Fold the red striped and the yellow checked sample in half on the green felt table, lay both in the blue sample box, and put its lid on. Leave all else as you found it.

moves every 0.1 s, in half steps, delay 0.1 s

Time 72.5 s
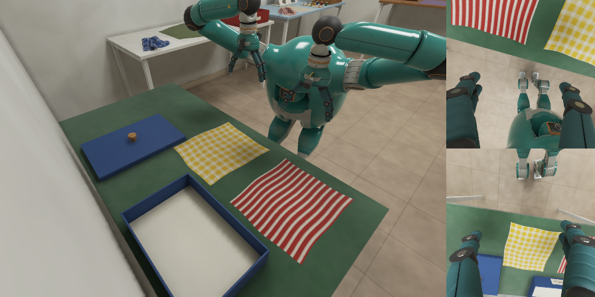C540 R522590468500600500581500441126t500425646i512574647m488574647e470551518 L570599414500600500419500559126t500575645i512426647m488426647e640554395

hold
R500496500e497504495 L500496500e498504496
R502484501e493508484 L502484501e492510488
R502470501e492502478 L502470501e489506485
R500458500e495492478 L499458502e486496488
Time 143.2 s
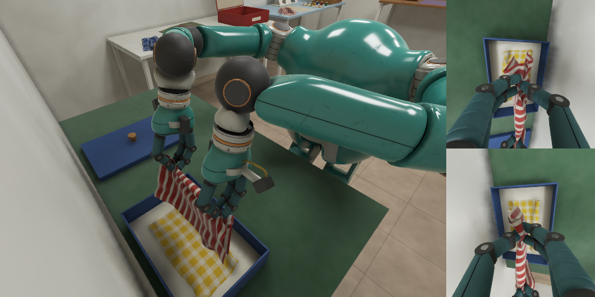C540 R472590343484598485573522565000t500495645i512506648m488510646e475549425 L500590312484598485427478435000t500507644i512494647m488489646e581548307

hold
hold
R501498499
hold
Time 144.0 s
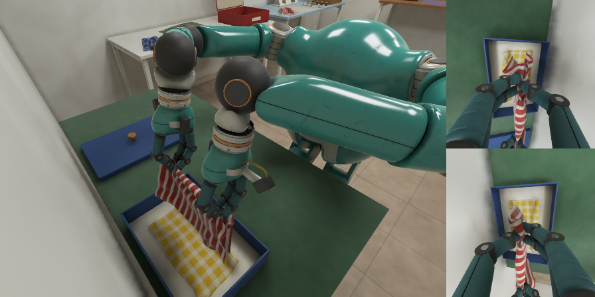C540 R472590343484598485573522565000t500495645i512506648m488510646e475549424 L500590312484598485427478435000t500507644i512494647m488489646e581548307

hold
hold
hold
R485516487497500503500 L485516487497500503500
R469534472495500509500 L469532472493498507500
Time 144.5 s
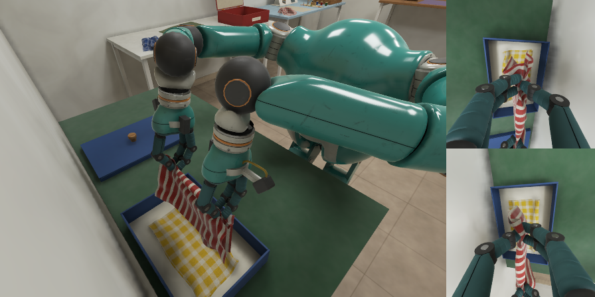C540 R472590343484598485573522565000t500495645i512506648m488510646e475549424 L500590312484598485427478435000t500507644i512494647m488489646e581548307

R457548461493500510500 L460544461492498509500
R454546458492500509500 L457544458492500509500
R455546460493500507500 L455546460493500507500
R458546462495500506500 L457546464493500507500
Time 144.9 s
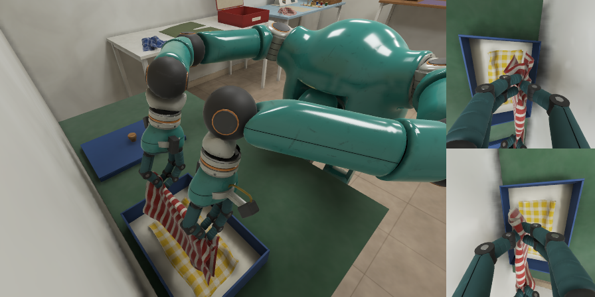C540 R464599336478596481571529564000t500495645i512506648m488510646e477554421 L492598304479596481429471436000t500507644i512494647m488489646e578553308

R470552473496500504500 L469552472
R484558485 L485558484
R499560501500500500500 L501560501501500501500
R515556513501500499500 L515558513501500499500
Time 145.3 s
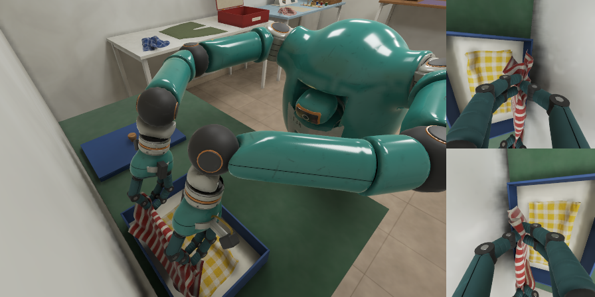C540 R457610330475595479570533563000t500495645i512506648m488510646e479560416 L486610298476595478430467437000t500507644i512494647m488489646e574559311

R524554521503500497500 L522552520503500497500
R528550525503500497500e487520520 L527550524503500497500
R531546528503500497500e487516523 L531546528504500496500
R533544529504500496500e489518525 L534544531504500496500
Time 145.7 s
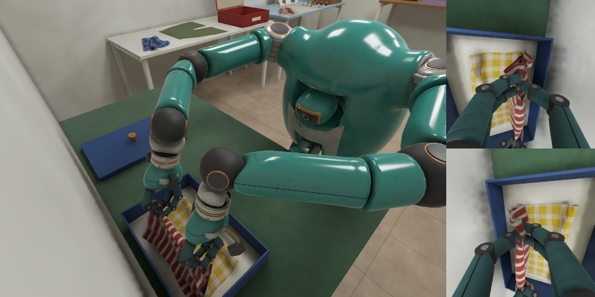C540 R461622334477595480571531564000t500495645i512506648m488510646e477566420 L490622302477595480429470436000t500507644i512494647m488489646e577565309

R534540531503500494500 L534540531504500496500
R533542532504500496500 L534542531504500496500
R531536528504500496500 L531538528504500496500
R527532524504500496500 L528532523
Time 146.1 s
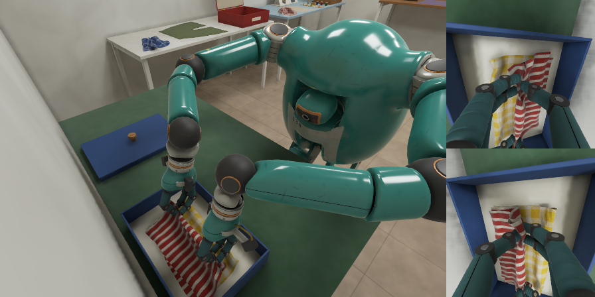C540 R469631340480596482572527564000t500495645i512506648m488510646e475570425 L497631309480596482428473435000t500507644i512494647m488489646e581569306

R515518513 L516518515
R505506507 L506506505503500500500
hold
R500500500
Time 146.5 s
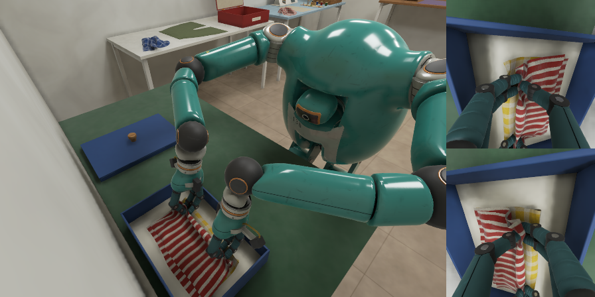C540 R472635344481597484572525565000t500495645i512506648m488510646e474572427 L501635312481597483428475435000t500507644i512494647m488489646e584571305

hold
Ri500487494 Lt500491496
Rt500505496i500493496m500497498 Lt500496498i500504497m500502499
Rt500493499i500505498m500505500 L500498500t500507500i500494499m500495500
R500498500t500484500i500514499m500510501 Lt500514501i500486499m500490501
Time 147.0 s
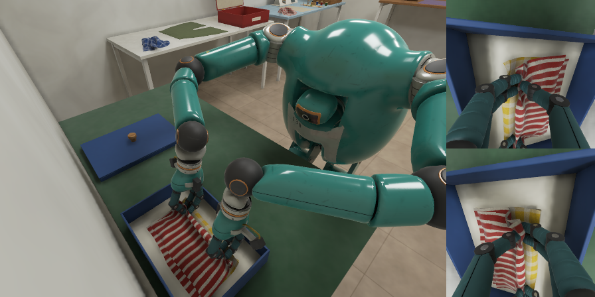C540 R472635344482597484572524565000t500494645i512506648m488510646e474572427 L501635312481597484428476435000t500508644i512493647m488489646e584572305

Rt500483501i500516499m500511501 L500496500t500515501i500485500m500490501
R500498500m500508501 Lt500510501i500489501
Rt500495500i500506500 Lm500497500
Rt500499500m500501500
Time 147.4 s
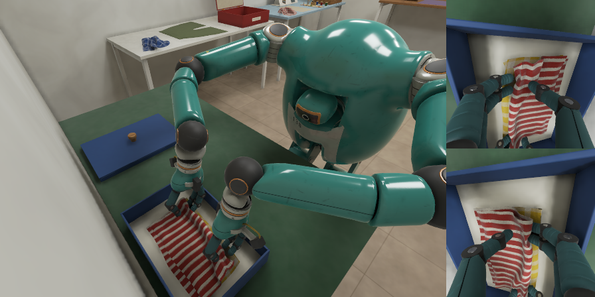C540 R472635344482597484572524565025t500478645i512521646m488520647e474572427 L501635312481597484428476435025t500522645i512480646m488479647e584571305

hold
R500496500501500499500t500495500i500505500m500505500 L500498500t500504500i500495500m500495500
R504474501507500493500t500487500i500513500m500514500 L503476503505500491500t500513500i500487500m500487500
R507450504512500487500t500486500i500514500m500515500 L507450507511500485500t500520500i500479500m500479500
R507422507512500487500t500489500i500511500 L506422508511500485500t500523500i500477500m500477500
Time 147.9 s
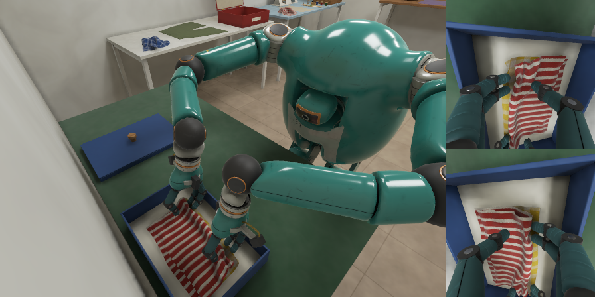C540 R473633344484598486573521565035t500473645i512526646m488525647e474571426 L501633312484598486428478434034t500526645i512475647m488475647e583570305

R502410510509502490500 L507410504509500487500
R486416525507512490500 L514408496508500491500
R468436544505524491500 L524420489507500493500
R455464556503532494500e478476548 L529442480e521462489
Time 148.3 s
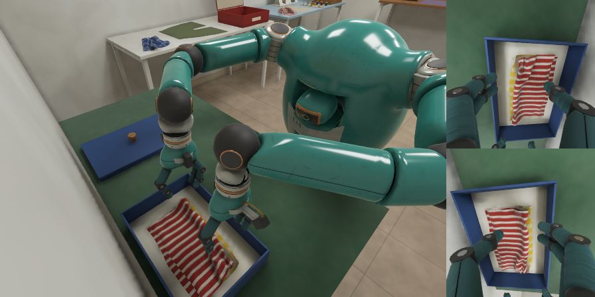C540 R472614348493600494578509562056t500463645i512536646m488536647e474563425 L504613313493600494426491433078t500548645i512453647m488453647e581561306

R448488561500536497500e477486555 L531464477503500497500
R444502565501538499500 L531476477
R445506564501538499500 L531480477503500497500
R444504562500538497500 L533478476
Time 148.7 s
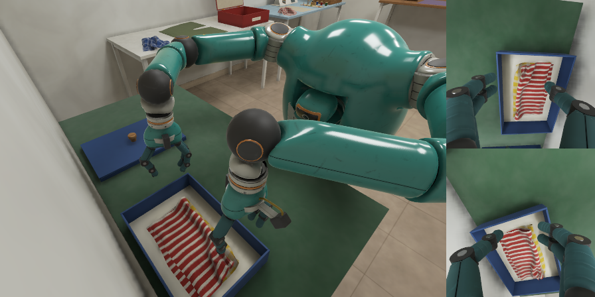C540 R461611362494600496592507539057t500462645i512536646m488536647e469560437 L511605308495600496426493433079t500549645i512452647m488452647e587555303

R445504564500538497500 L531478477
R445504564500538497500 L531478477501500499500
R445504564501538499500 L533478476
R445504564501538499500e494492548 L531478477500500497500
